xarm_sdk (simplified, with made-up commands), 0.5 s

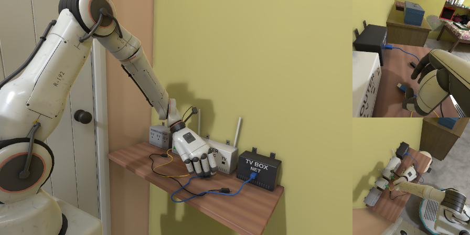R 566 -253 850, 30 -22 -93, -59 -81 0, 15, tips 24 41 155, 24 92 157, 9 62 105, -14 57 94, -30 55 85. Base. Camera -111 -432 1228, 88 41 -23, 44 -90 5
arm.set_servo_cartesian([566.1, -253.5, 850.5, -179.9, -22.0, -36.0])
arm.set_gripper_position(91)
arm.move_thumb(23.8, 41.1, 154.6)
arm.move_index(24.3, 92.3, 156.7)
arm.move_middle(9.3, 61.9, 105.5)
arm.move_ring(-13.9, 57.5, 93.7)
arm.move_little(-30.4, 55.4, 84.6)
base.move(0.0, 0.0, 0.0)

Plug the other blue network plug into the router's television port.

arm.set_servo_cartesian([577.6, -253.8, 825.9, -180.1, -22.0, -46.1])
arm.set_gripper_position(93)
arm.move_thumb(23.4, 41.2, 154.1)
arm.move_index(24.1, 91.6, 156.4)
arm.move_middle(9.3, 62.0, 105.7)
arm.move_little(-30.1, 55.4, 84.8)
base.move(0.2, 0.0, 0.0)
